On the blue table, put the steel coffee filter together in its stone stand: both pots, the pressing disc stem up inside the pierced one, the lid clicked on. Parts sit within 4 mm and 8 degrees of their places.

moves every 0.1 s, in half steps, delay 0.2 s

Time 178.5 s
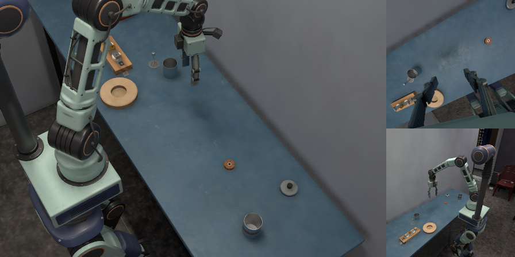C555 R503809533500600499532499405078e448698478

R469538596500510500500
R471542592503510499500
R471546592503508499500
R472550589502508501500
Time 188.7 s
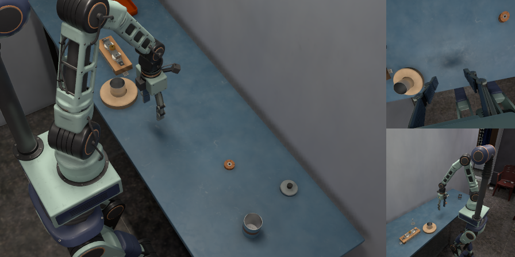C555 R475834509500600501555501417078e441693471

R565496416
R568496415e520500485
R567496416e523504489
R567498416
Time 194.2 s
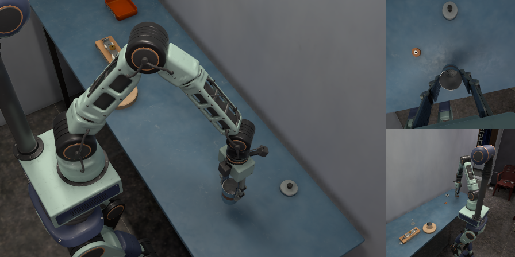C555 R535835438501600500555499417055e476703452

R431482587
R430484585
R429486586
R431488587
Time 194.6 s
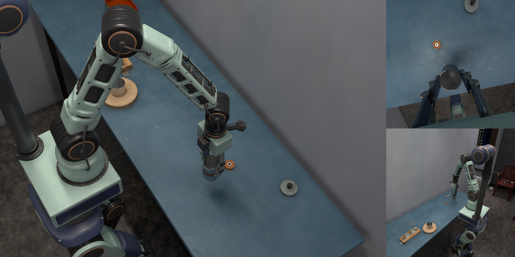C555 R520831456501600500555499417055e462696457

R432490585
R432490585
R431490587
R431492587
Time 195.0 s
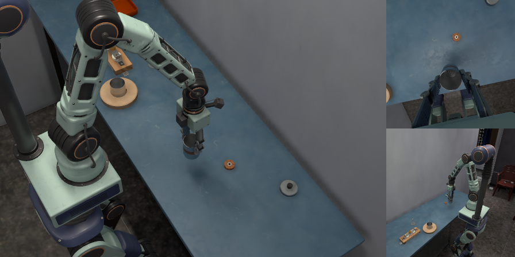C555 R504829475500600500555500417055e450692459

R431494587
R429496586
R429496586
R430496589
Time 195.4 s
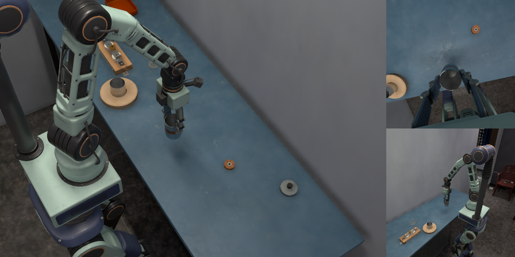C555 R489827493500600499555499417055e443691461

R431498587e478506534
R429500586
R431502587
R432504585
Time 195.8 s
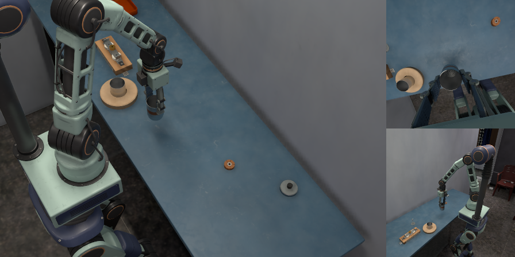C555 R473826512500600499555499417055e438691466

R431504587
R429506586
R429510586
R433514584
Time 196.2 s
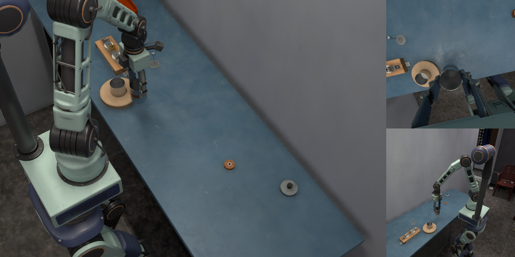C555 R458827530500600499555499417055e434694475

R437518579
R452520562
R465522543
R481520522
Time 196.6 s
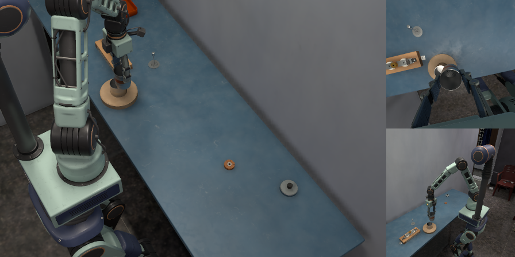C555 R443830548500600499555499417055e429700487

R494516508
R501508503
R502504501
R500502500
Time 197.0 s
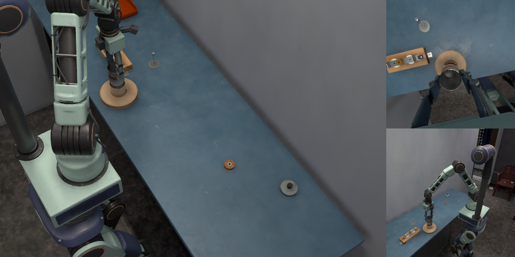C555 R438834554500600500555500417055e427703493

hold
hold
R501500498
R501504498
R499508497
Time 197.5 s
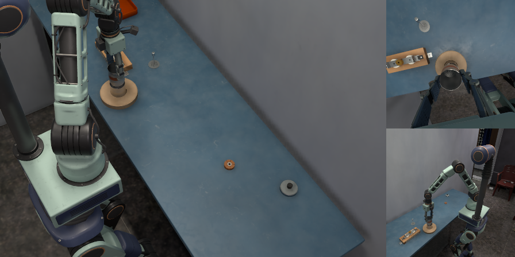C555 R438835554500600500555500417055e427704493

R498510499
R500510500
R500510500
R500510500
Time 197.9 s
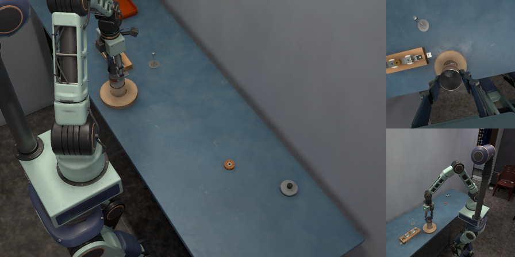C555 R438837554500600500555500417055e427704494

R500510500
R500510500
R500510500
R500508500
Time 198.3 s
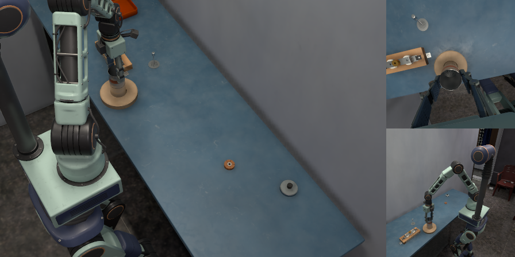C555 R438839554500600500555500417055e428705495

hold
hold
R500502500500500500516
hold
R500500500
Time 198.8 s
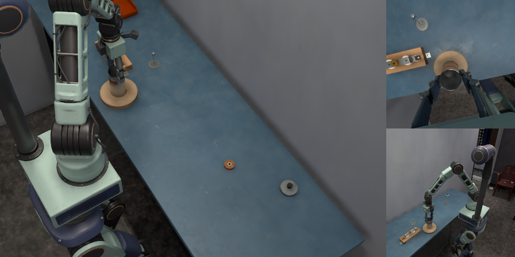C555 R438840554500600500555500417055e428706496

hold
hold
hold
hold
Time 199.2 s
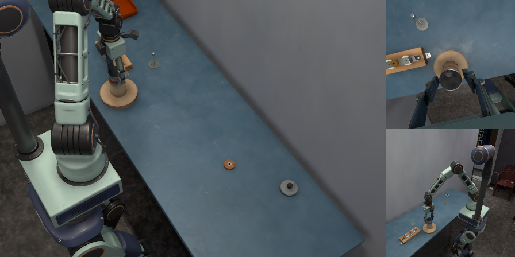C555 R438840554500600500555500417072e428706496

hold
R500484500
R500466500
R503452503
R508450510
R526460530
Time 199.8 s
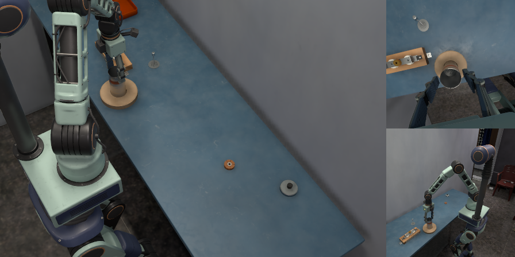C555 R438836554500600500555500417072e428704494

R541472550
R555484567
R562494575500500500462
R566506577
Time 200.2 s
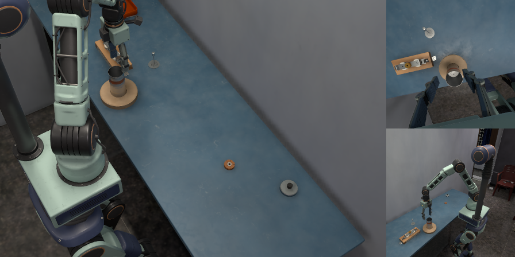C555 R443827560500600500556500417072e429703493

R564514576
R562522575
R559530573
R555542567
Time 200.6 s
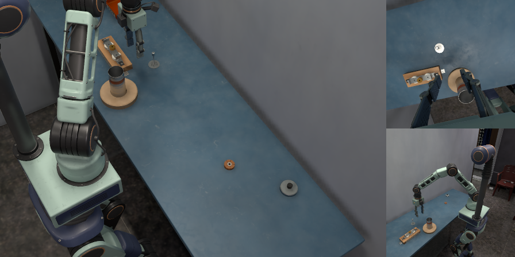C555 R456827577499600499556500417051e436714504

R547550557
R532548537
R517542521
R507530510
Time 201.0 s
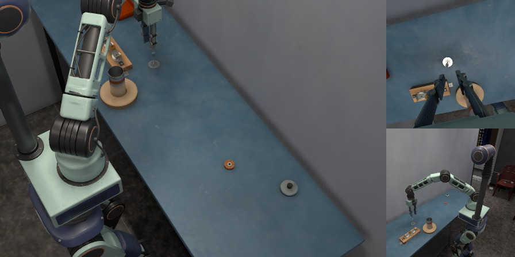C555 R467836591499600499556499417034e443730516

R503520503
R500512500
R498506499
hold
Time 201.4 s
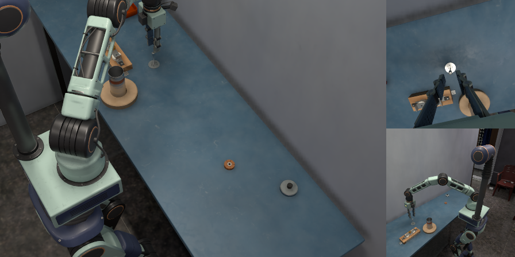C555 R470843594500600500556500417034e445736519

R500500500
hold
hold
R499512502
R497526501
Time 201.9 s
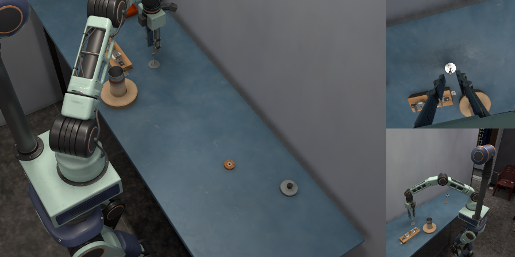C555 R470844594500600500556500417034e445736519

R497534501
R498532499
R500524500
R500516500500502500474
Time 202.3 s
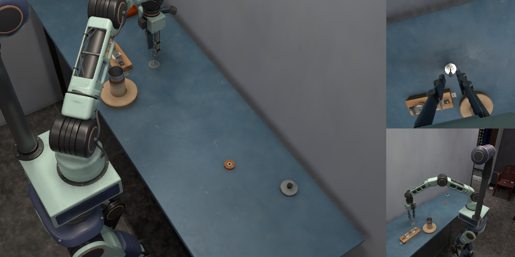C555 R469848594500600500556500417034e445739520

R500510500
hold
R500502500
hold
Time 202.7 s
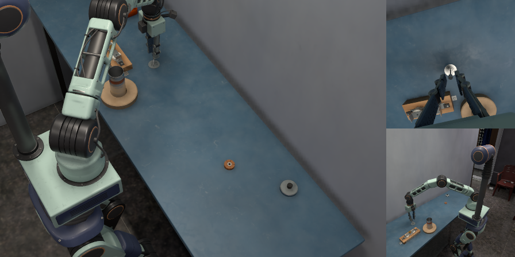C555 R469852594500600500555500417021e445741521

hold
R500500500500500500496
hold
hold
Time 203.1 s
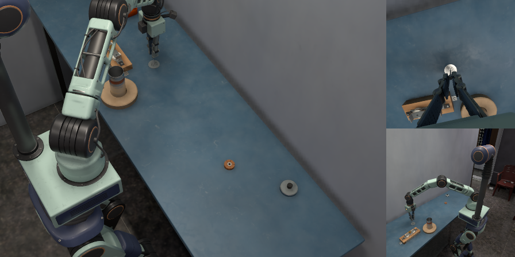C555 R469852594500600500555500417011e445741521

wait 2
R500482500
R498460499
R494430493
R489412486
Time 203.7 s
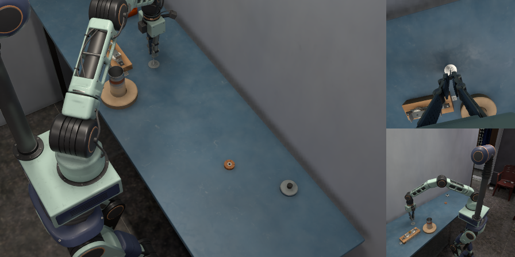C555 R469851594500600500555500417011e445740521

R480404476
R472410465
R460416453
R453422445
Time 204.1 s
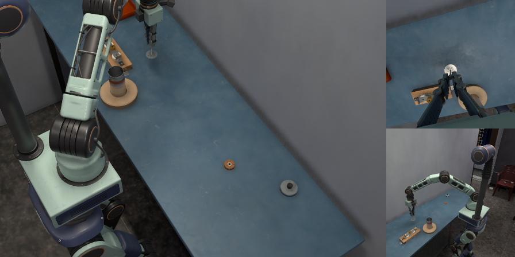C555 R467834591500600500555500416011e443728515

R447436438498498499500
R443448432
R438458425
R437468422
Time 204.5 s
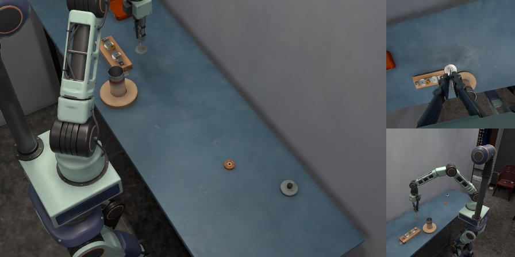C555 R458817580500600501555500417011e436712502

R437488422
R442504429
R456520447
R471528467
